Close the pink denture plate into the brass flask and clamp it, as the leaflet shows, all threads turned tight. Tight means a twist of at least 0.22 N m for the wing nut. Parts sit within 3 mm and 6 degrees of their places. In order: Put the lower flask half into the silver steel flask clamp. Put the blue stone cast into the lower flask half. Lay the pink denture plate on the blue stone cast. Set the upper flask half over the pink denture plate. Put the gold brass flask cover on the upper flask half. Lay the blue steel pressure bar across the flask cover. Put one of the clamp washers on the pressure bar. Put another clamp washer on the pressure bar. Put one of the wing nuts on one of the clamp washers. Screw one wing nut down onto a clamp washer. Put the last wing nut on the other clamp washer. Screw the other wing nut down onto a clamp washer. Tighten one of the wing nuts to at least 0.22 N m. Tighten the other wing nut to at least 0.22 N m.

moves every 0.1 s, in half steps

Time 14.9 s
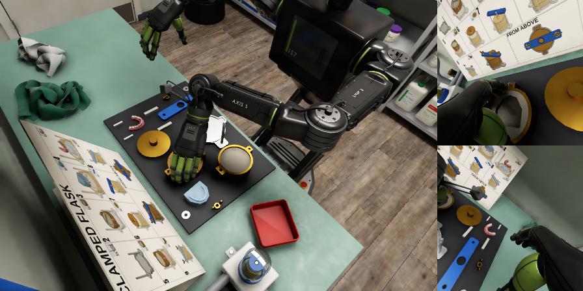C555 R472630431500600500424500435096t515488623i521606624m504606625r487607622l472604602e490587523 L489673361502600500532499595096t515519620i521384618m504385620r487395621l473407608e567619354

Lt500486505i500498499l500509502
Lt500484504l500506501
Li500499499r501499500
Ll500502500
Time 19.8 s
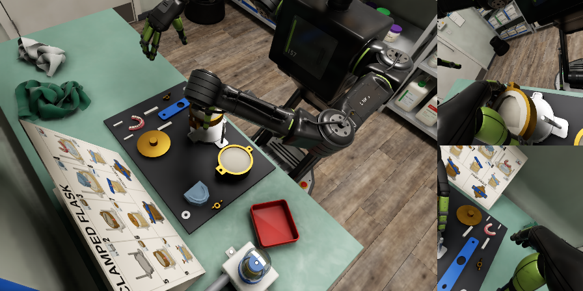C555 R472630431500600500424500436096t515488623i521606624m504606625r487607622l472604602e490587524 L503650388497600503489502401095t516499626i521388620m504389624r488394621l472396602e570620350

L512518512502544500500e470508529
L508538510502532500500e482516521
L506556503500516500500
L504560501
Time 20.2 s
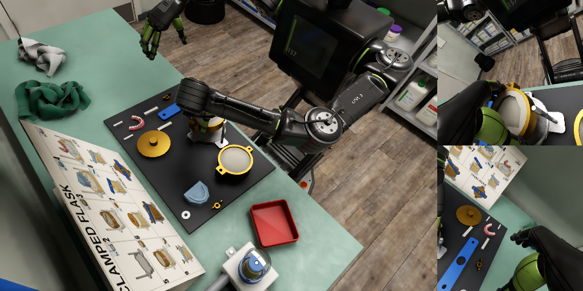C555 R472630431500600500424500436096t515488623i521606624m504606625r487607622l472604602e490586524 L504661390497600504469503405095t516499626i521388620m504389624r488394621l472396602e566624355

L504550499
L504532501
L504514501
hold
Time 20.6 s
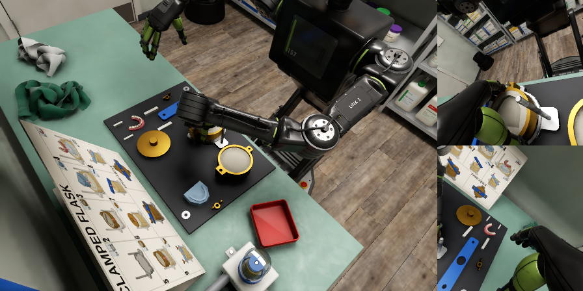C555 R472630431500600500424500436096t515488623i521606624m504606625r487607622l472604602e490586524 L504668389497600504469503405095t516499626i521388620m504389624r488394621l472396602e567629355

hold
Lt498469500i499517505m501510501
hold
hold
L502494500502500502500
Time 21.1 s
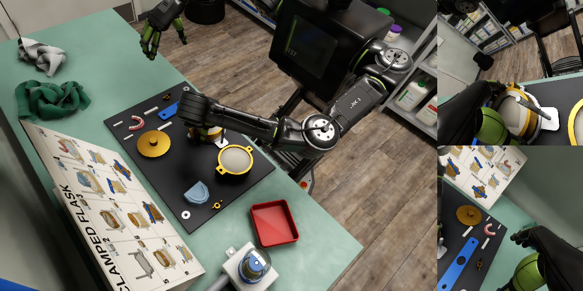C555 R472630431500600500424500436096t515488623i521606624m504606625r487607622l472604602e490586524 L504668389497600504469503405095t515499626i521388621m504389623r488393621l472396602e567629355

L504494501501502504500
L504496501503502507500
L504496503503500507500
L504496501503500507500
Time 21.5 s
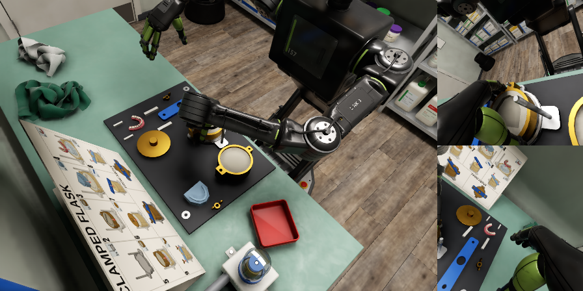C555 R472630431500600500424500436096t515488623i521606624m504606625r487607622l472604602e490586524 L504668390493600506469503405095t515499626i521388621m504389623r488393621l472396602e568630353

L504496501503502507500t500468500i498517505m500510501r502505501
L504498501
L504500501502500502500
L504500501
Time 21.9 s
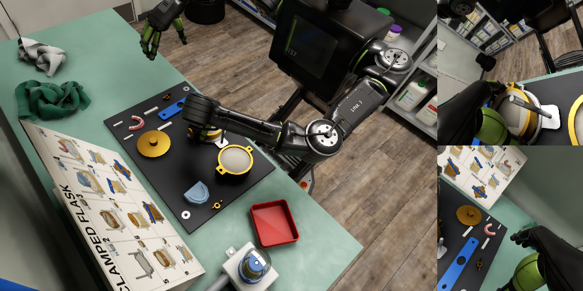C555 R472630431500600500424500436096t515488623i521606624m504606625r487607622l472604602e490586524 L504669390490599507468503405095t515499626i521388621m504389623r488393621l472396602e569631352

L506498499
L507496497500500500500
L507494495
L505494495498500498500
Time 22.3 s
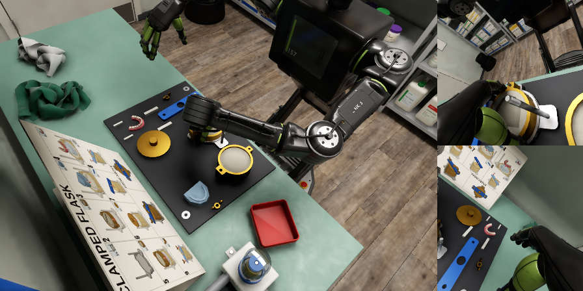C555 R472630431500600500424500436096t515488623i521606624m504606625r487607622l472604602e490586524 L505670390490599507468503405095t515499626i521388621m504389623r488393621l472396602e570632352

L504496499496500497500
L504498501496500497500
L504496501496500497500
L502496500496500497500
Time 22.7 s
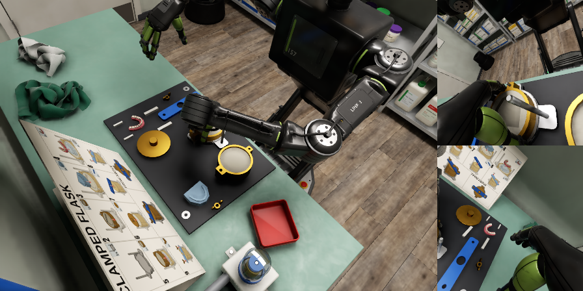C555 R472630431500600500424500436096t515488623i521606624m504606625r487607622l472604602e490586524 L505670390492600505468502405095t516498626i521388620m504388623r488393621l472396602e569631353

L502498502496500497500
hold
hold
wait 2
Ri501500500r500492501l500498501
